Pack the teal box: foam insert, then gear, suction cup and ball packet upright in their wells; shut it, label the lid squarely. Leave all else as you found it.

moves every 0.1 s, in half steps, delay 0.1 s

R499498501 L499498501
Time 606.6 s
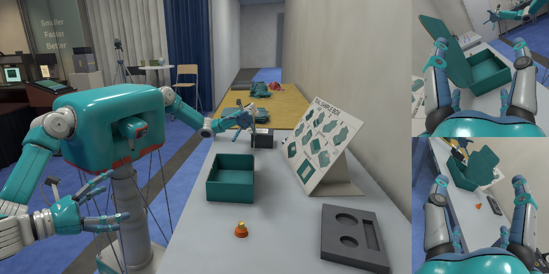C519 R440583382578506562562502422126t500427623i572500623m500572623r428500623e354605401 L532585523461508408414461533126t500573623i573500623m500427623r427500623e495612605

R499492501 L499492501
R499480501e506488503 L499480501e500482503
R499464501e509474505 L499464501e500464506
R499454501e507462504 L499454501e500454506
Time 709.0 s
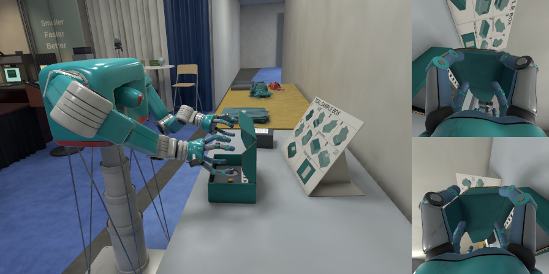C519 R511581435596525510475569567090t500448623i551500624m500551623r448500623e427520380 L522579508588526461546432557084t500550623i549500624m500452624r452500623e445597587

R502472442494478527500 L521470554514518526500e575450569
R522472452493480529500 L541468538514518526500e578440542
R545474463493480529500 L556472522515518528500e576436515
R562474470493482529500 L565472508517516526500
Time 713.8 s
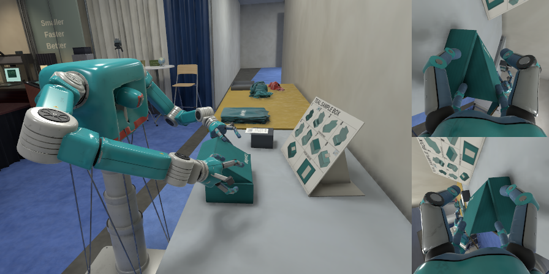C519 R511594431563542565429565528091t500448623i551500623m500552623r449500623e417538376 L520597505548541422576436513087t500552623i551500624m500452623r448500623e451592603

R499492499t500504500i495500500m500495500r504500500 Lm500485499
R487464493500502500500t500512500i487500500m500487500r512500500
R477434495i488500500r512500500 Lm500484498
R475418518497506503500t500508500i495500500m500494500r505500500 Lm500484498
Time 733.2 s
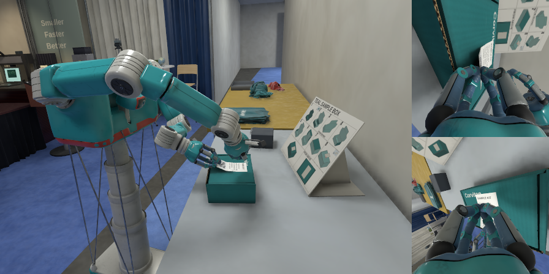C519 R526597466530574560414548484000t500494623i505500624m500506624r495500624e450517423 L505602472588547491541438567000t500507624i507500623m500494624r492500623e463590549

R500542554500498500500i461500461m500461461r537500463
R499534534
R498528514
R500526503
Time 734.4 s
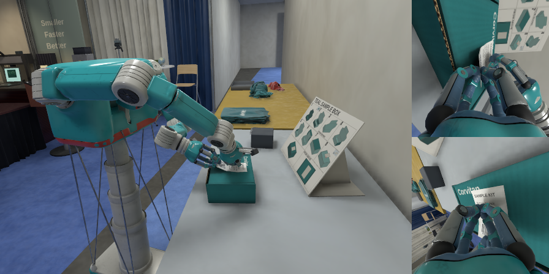C519 R520604472529574560414548484000t500495623i505500624m500505624r495500623e450520423 L505602472588547491540438567000t500507623i507500623m500494624r492500623e463590549

R492526500 Lr507501496
R497516503 Lr507501496
R496514502 Li488500493m500518488r509501495
Lt500492495i487500492m500519487r511501494
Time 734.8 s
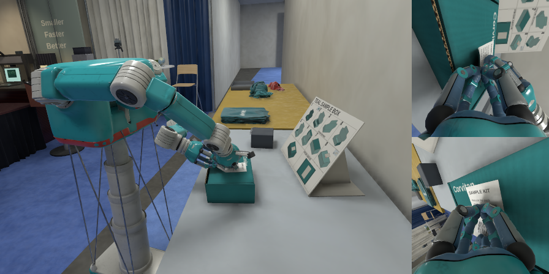C519 R520606472530574561414548483000t500495623i505500624m500505624r495500623e450521423 L505603472588548491540438567000t500507623i507500623m500494624r492500623e463590549

Lt500491495i486500492m500520487r512502494
Li486500491r512502494
Lm500520486r512502493
Lt500493496i489500493m500516490r509501495
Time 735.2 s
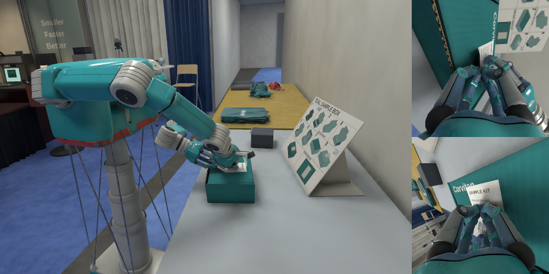C519 R520606472530574561414548483000t500495623i505500624m500505624r495500623e450521423 L505603472588548491540438567000t500507623i507500623m500494624r493500623e463590549

R496512502 L496488502t500498499i496500498m500506497r503500498
R496510502 L493480502t500501500i501500500m500499500r499500500
L489476503t500502500i502500500m500498500r498500500
L483474504t500503500i503500500m500498499r497500500
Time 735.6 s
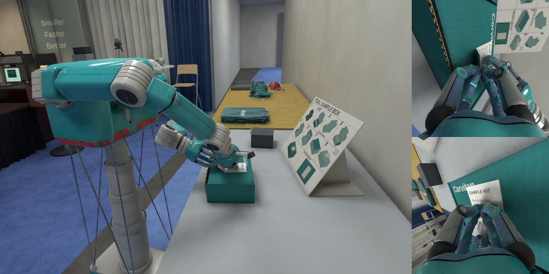C519 R520606472529574561414548483000t500495623i505500624m500505624r495500623e450521423 L505601473588548492540438567005t500508624i510500624m500490626r491500623e463590549

L479472502t500504500i503500499m500498498r496500500
L477472501t500511500i510500499m500489497r489500500
L476474500t500518500i520500498m500482495r481500500
L473476500t500524500i527500499m500476492r475500500
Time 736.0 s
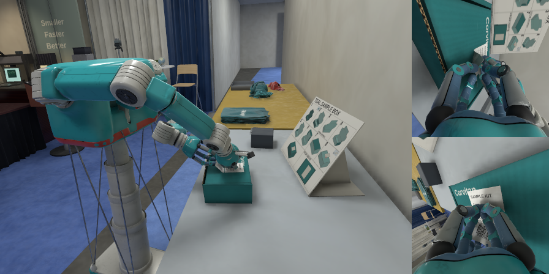C519 R519606472529574561414548483000t500495623i505500624m500505624r495500623e450521423 L502597474588548492540437567032t500519624i519500623m500474626r482500623e463590549

L475480501t500523500i523500500m500475491r476500500
L477484501m500481492
L483488498t500507499i506500500m500488494
Li502500500m500499500
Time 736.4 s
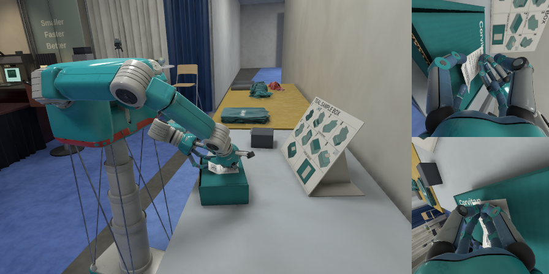C519 R519606472529574561414548483000t500495623i505500624m500505624r495500623e450521423 L498595475588547491540438567078t500541624i541500623m500450617r459500623e462590549

Lm500506505
Lm500509506
hold
hold
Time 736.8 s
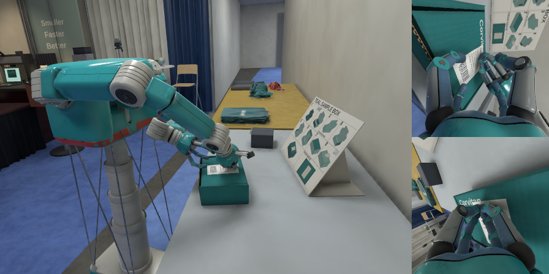C519 R519606472529574561414548483000t500495623i505500624m500505624r495500623e450521423 L498595475588547491540438567072t500541623i541500623m500456622r458500623e462590549

L503498500
hold
L503498500
L503498500
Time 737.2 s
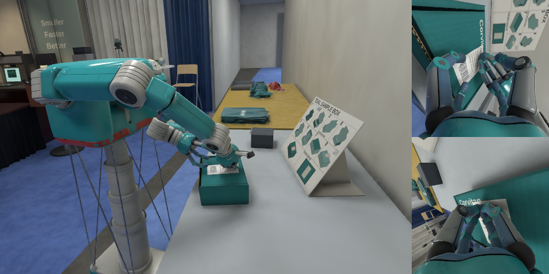C519 R519606472529574561414548483000t500495623i505500624m500505624r495500623e450521423 L498595475588547491540438567070t500541623i541500623m500458623r458500623e462590549

hold
hold
L500474535e488520525
R499508501 L502452575500502500500e470538548
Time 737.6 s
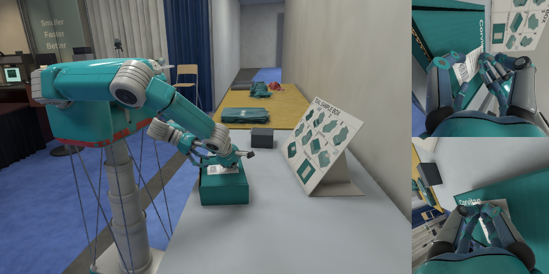C519 R519606472529574561414548483000t500495623i505500624m500505624r495500623e450521423 L498593478588547491540438567070t500541623i541500623m500458623r458500623e461592551

R499488501 L510450590502506504500e462544560
R493468502 L519454588502512507500e456540557
R469466499 L525456588500518508500e457534556
R440480497 L528456594502520510500e483522557
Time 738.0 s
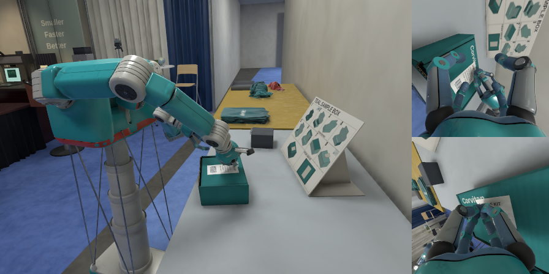C519 R515602472529574561414548483000t500495623i505500624m500505624r495500623e449515421 L503582500583553482551440562070t500541623i541500623m500458623r458500623e452601563

R426492498500498500500 L528458594502520510500
R425500496 L528462585502520510500
R439508496500498500500 L518476552503512506500
R456514498 L504490517501504501500
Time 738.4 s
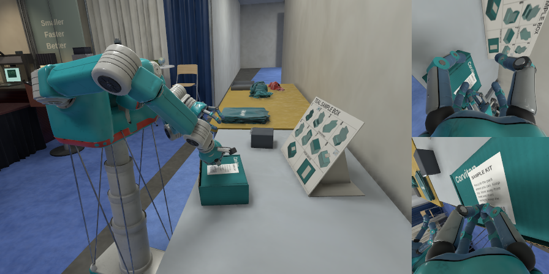C519 R500603471528574561414548482000t500495623i505500624m500505624r495500623e443511411 L508577515578557474561442554070t500541623i541500623m500458623r458500623e455602574

R476522500
R492526500
R499516501 L500496500
hold
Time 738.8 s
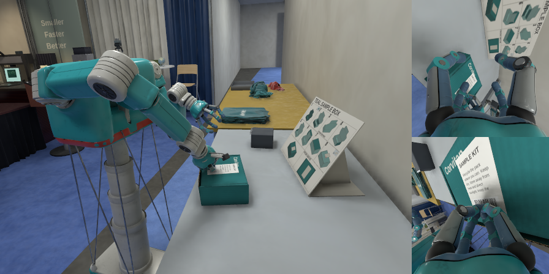C519 R499607471529574561414548482000t500495623i505500624m500505624r495500623e443515410 L508576515578557474561442554070t500541623i541500623m500458623r458500623e455602574

hold
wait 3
L497496500
hold
hold
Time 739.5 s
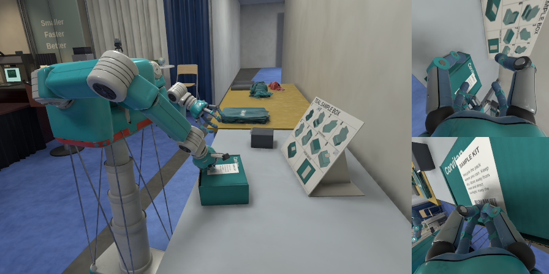C519 R499607471528574561414548482000t500495623i505500624m500505624r495500623e443515410 L507576515578557474561442554070t500541623i541500623m500458623r458500623e455602574

L500498500
hold
R500504500
R506504500
R514504502
R524504503
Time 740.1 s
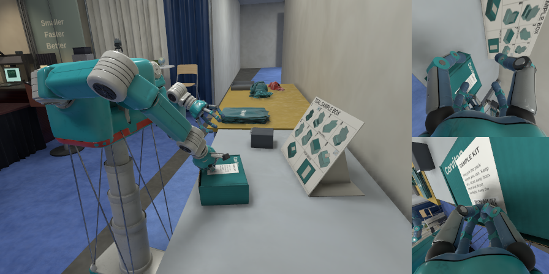C519 R500607471528574561414548482000t500495623i505500624m500505624r495500623e443515411 L507576515578557474561442554070t500541623i541500623m500458623r458500623e455602574

R527504506
R527504506
R524506503
R517506502
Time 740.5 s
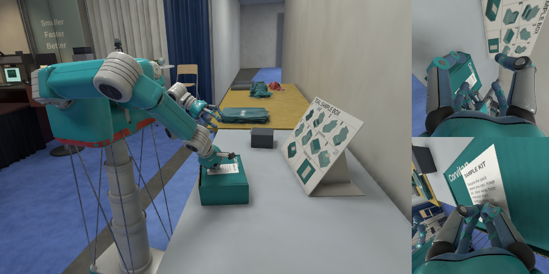C519 R505607472528574561414548482000t500495623i505500624m500505624r495500623e446516414 L507576515578557474561442554070t500541623i541500623m500458623r458500623e455602574

R511502502
R507484501
R503462500
R499446501
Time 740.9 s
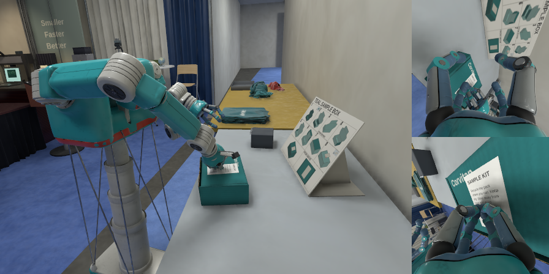C519 R507603472528574561414547482000t500495622i505500624m500505624r495500623e446513415 L508577515578558474561442554070t500541623i541500623m500458623r458500623e455602574

R497448500
R499468501
R500486500
hold
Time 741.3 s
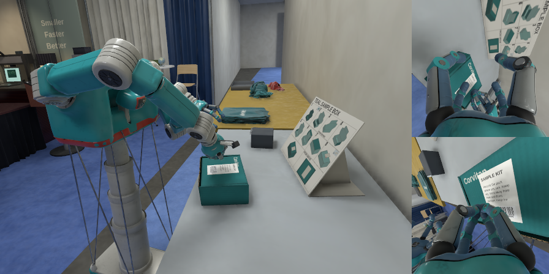C519 R507597472528574561414548482000t500495622i505500624m500505624r495500623e445508415 L508576515578557474561442554070t500541623i541500623m500458623r458500623e455602574

R499496501
R498494496i463500463m500462463r536500465
R496478466500504500500t500511490i477500480m500477480r522500481
R494458432500506500500t500485501i506500497m500506497r492500498
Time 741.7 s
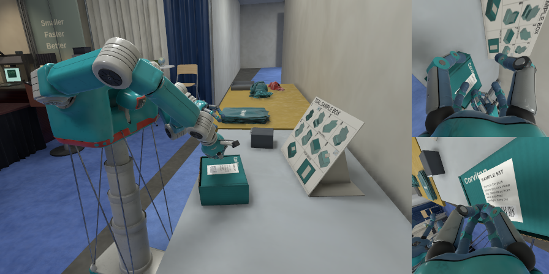C519 R507596471528574561414547482000t500495622i505500624m500505624r495500623e443506413 L508577515578557474561442554070t500541623i541500623m500458623r458500623e455602574

R492450420500508500500t500462502i540500500m500540500r459500501e464462465
R491450418500508500500t500458502i538500501m500538501e462460468
R494450421500508500500t500470500i537500501m500537501r464500501
R494450418500508500500t500487498m500519498
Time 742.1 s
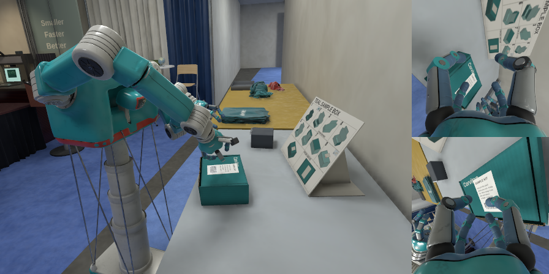C519 R505584451533574559413548489072t500455624i539500625m500540625r459500625e435498405 L508576515578557474561442554070t500541623i541500623m500458623r458500623e455602574

R492450417500508500500
R492452425500508500500m500504499e459480471
R495470455t500499500e474494479
hold
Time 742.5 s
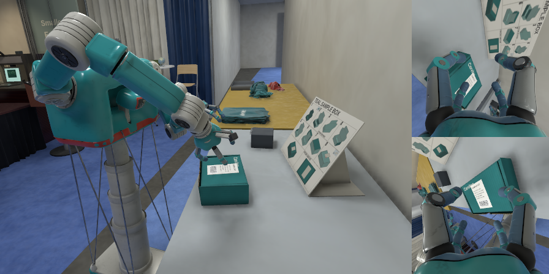C519 R504576437536574557412548493085t500451623i549500624m500549623r451500624e427494399 L508577515578557474561442554070t500541623i541500623m500458623r458500623e455602574

hold
hold
hold
hold
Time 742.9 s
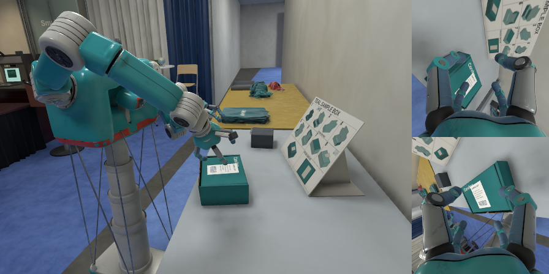C519 R504576436536574557412548493086t500450623i549500624m500549623r451500624e427494399 L508577515578557474561442554070t500541623i541500623m500458623r458500623e455602574

hold
hold
hold
hold
